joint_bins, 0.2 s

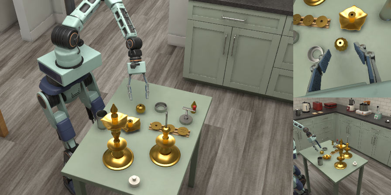R joints -107 68 -64 131 62 26 42, 374 168 880, 44 -36 -82, -64 -77 -1, 75. Torso joints 407. Base. Camera 1396 -890 2132, -51 56 -65, 74 67 -1

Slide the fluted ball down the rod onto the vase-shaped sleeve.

127 130 127 127 127 130 131 138 128 128 128 128
